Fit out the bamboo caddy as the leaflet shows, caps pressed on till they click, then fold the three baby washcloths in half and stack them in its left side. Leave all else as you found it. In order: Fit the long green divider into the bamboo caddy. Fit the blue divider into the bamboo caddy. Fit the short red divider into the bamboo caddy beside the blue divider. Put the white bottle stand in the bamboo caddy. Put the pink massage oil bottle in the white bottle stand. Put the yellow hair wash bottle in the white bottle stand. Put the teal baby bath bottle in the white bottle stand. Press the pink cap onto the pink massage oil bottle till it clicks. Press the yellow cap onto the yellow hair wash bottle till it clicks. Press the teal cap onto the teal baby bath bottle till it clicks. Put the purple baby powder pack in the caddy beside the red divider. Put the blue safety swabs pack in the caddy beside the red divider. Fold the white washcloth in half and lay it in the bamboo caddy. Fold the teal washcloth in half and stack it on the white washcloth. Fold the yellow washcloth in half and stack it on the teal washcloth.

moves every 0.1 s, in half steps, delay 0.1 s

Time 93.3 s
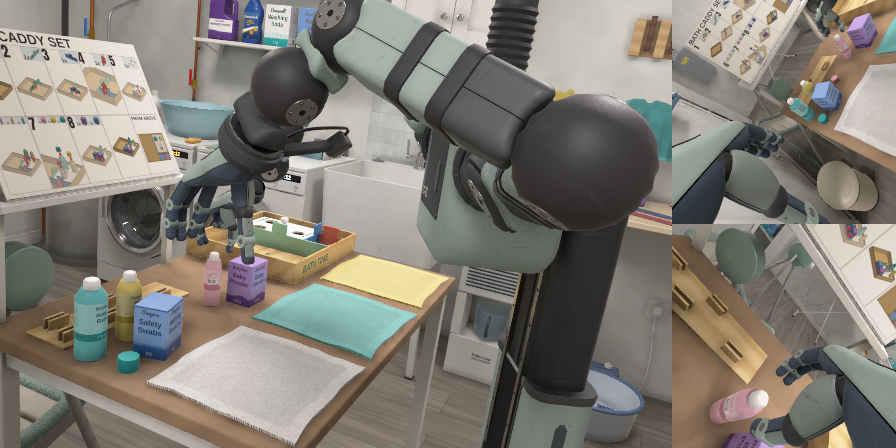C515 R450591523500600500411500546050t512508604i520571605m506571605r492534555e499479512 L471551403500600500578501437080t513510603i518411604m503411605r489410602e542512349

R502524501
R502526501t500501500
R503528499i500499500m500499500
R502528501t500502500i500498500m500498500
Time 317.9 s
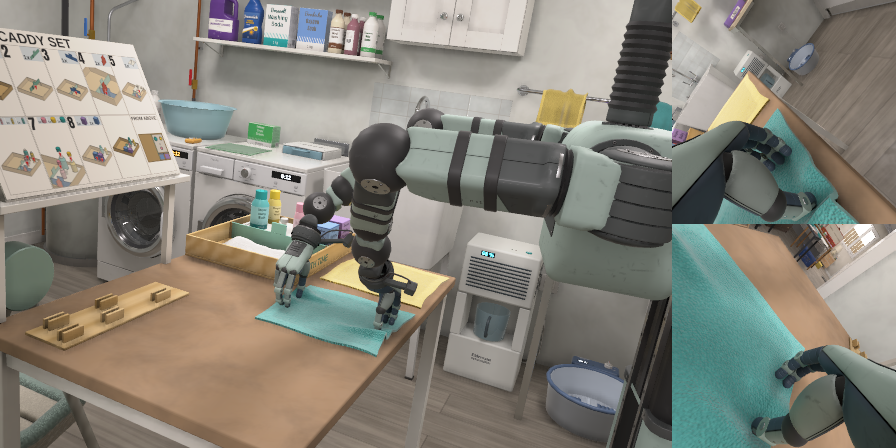C515 R489619536499600500455500411045t512509604i520567605m505566605r492534556e548526551 L535618516500600501456500410045t513490604i518432605m504433605r489432602e517528439

Rt501511500i500496500m500496500r500500499 Lt501487499i500507500m500503500r500506500
Rt501521497i499491499m500492499r500500497 Lt502476496i500512499m500506499
Rt502529494i499487498m500488497 Lt502471493i500516497m500508498
Rt503530491i499483497m500485496 Lt502473491i499518496m500511498r500504500
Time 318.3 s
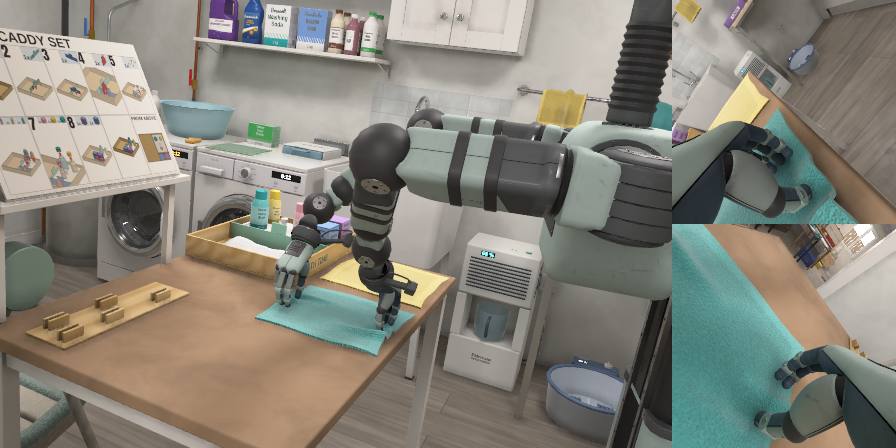C515 R489619535499600500455500410031t513520604i519564605m505563604r492534554e548526551 L535618516500600501456501410028t513477603i518438605m504435605r489437602e517528439

Rt501516495i499487498m500489498r500500498 L501506494t501488497i499512498m500509499r500507500
R503504502t500502500i500491499m500495500r500500498 Lt500498500i500505499r500505500
Rt499495503i500495500m500497501r500500498 Lt499508504i500498501m500501501r500501500
R505506503t499494503r500500498 L500506496t499517505i501492502m500498501r500496500
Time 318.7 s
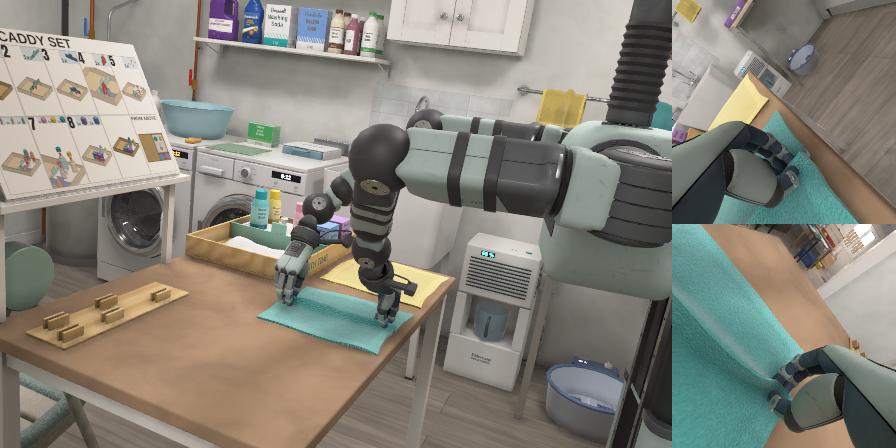C515 R489619535499600500456500410007t515536600i519556605m505554603r492534551e548526551 L535619516500600501456501410005t514463599i517448603m503441604r489443602e517528439

Rt499494503i500497500m500499501r500500498 Lt499520505i500491502m500497501r500495500
Lt499517503i501490502m500497501
Rt499496502r500501499 Lt499514502i500490501m500497501
Rt499497501r500501501 Lt499513501i501490501m500497501
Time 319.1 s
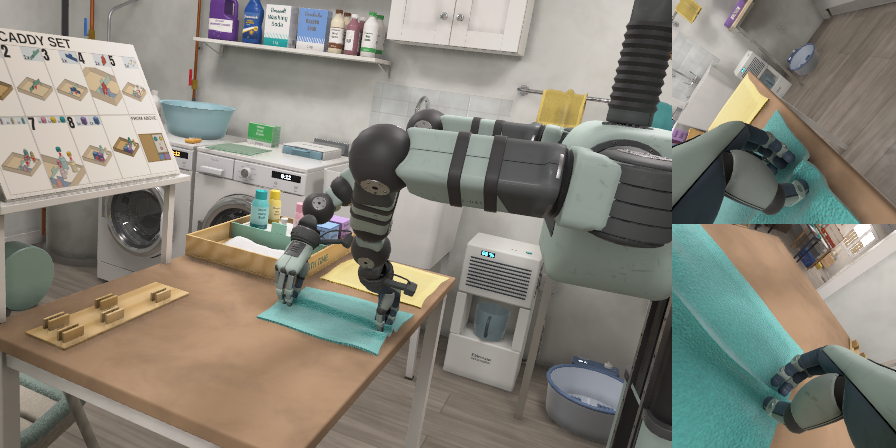C515 R488619535499600500456499410012t514530603i520555605m505553604r492534549e548526551 L535619516500600501456501410024t513478604i517443605m504440605r489438602e517528439

Rt499497501r500500502 Lt499512501i501490501
Rt499496501r500499503 Lt499512500m500497501
Li501492501m499497501
Rt499496501i500498500m500501501r500500502 L504506498t500501501i500497501m500499501r500503500
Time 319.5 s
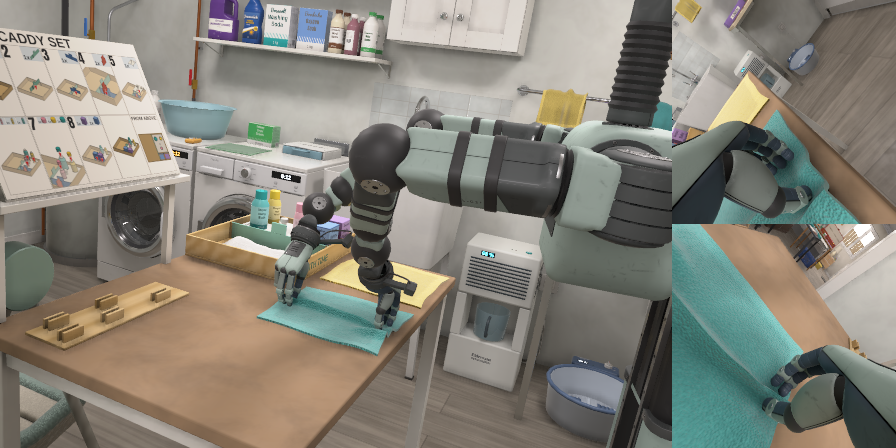C515 R488619535499600500455499410013t514529603i520555605m505553604r492534551e548526551 L535618516500600501456500410032t512484604i518440605m504439605r489438602e517528439

Rt499494501i500501500m500503501r500500502 Lt501489499i500503500m500502500r500506500
Rt499491501i500504500m500505501r500500503 Lt502477495i500510498m500505499
R505506503t499491501i500504500m500506501 L504506498t503467489i500516496m500508498
Rt499490501i500504500m500507501 Lt502477492i500513496r500503500
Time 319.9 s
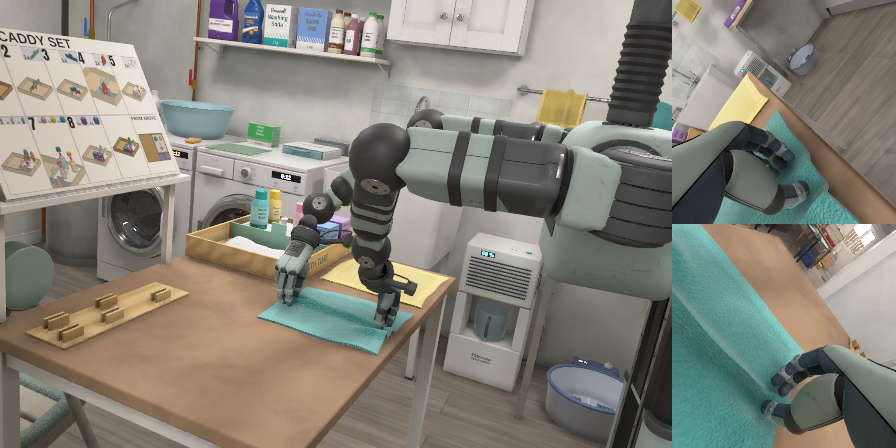C515 R489619535499600500455500410017t513526604i520557605m505555604r492534554e548526551 L535618516500600501456500410017t513473603i517444604m504441605r489443602e517528439

Rt499490501i501504500 Lt501495499i500505499r500504500
R504504500t499491501m500506502 Lt500502502i500501500m500504500r500504500
Rt500491501m500506502 L500506496t500505502i500500501
Rt500491501m500507502 Lt499505502r500503500
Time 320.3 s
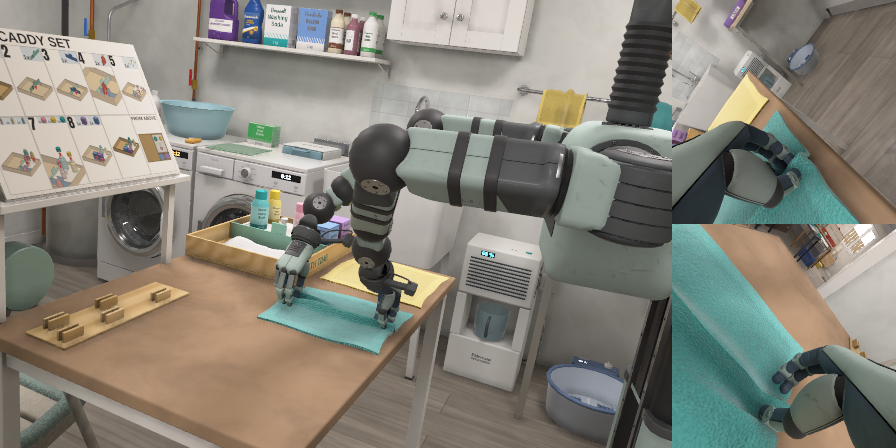C515 R489619536500600500455500411025t513521604i520559605m505557604r492534555e548526551 L535619516500600501456501410006t514465601i518449604m504443604r489447602e517528439

Ri500502501 Lt499505502i500499501m500503500
Rt500500501i500499501m500501501 Lt499504502i500498501r500501500
Rt500505499i500499500m500499500 Lt500506502i500496501m500501500r500497500
Rt501515497i499495499m500494499r500500498 L500508493t500509502i500493501m500500501r500494500
Rt502524493i499490498m500490497 Lt500510501i500493501m500499500r500493500
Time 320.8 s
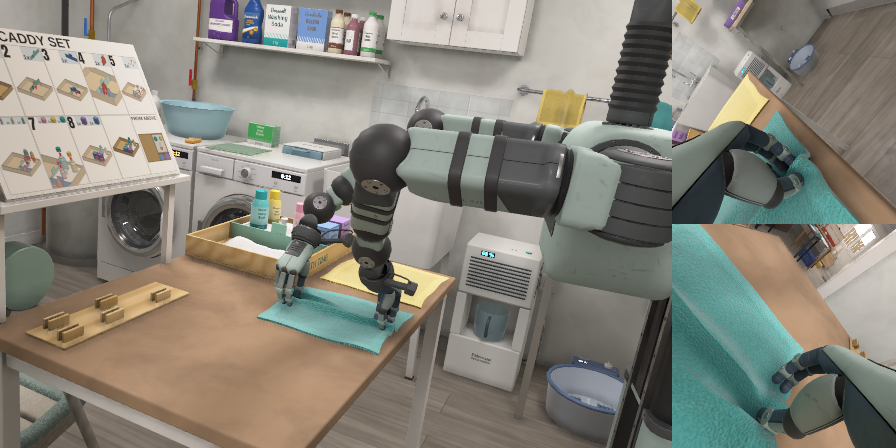C515 R489619536499600500455500411027t513519605i520559605m505558605r492534555e548526551 L535619517500600501455501410010t513469603i517450604m504443605r489449602e517528440

Rt502518494i499492498m500492497r500500498 Lt499510501i500493501
Rt500507498i500494499m500495499r500500498 L501506494t499510501i500493501
R504504500t500500501r500500498 Lt499504501i500496501m500499501r500502500
R504506500t500498502i500497500m500499501r500500498 Lt500495500i500501500m500501500r500505500
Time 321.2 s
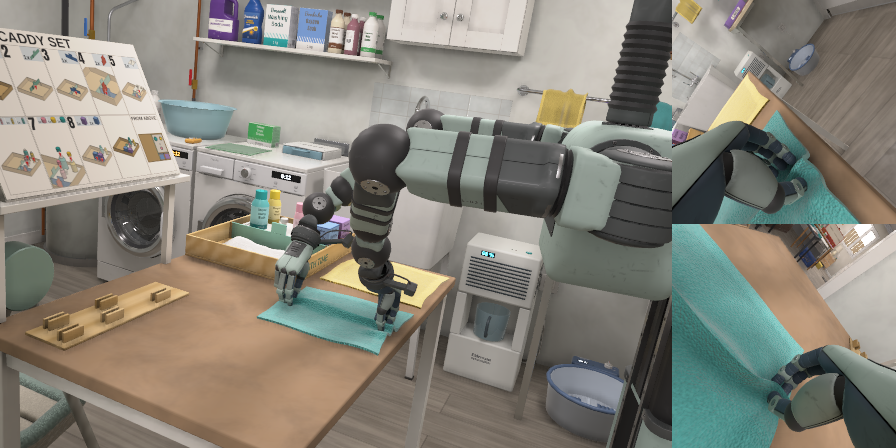C515 R489619535500600500455500410005t514536600i519555605m505551603r492534553e548526551 L535619516500600501456501410019t513476603i517445604m504442605r489442602e517528439

Rt500498502r500500498 Lt501486497i500507499m500504500r500505500
Rt499497501r500500498 Lt502478492i500511496m500506498
Ri500498500 Lt504472487i500516494m500509497
Rt499495501m500501501r500500502 Lt503481491i500511496m500509497r500502500
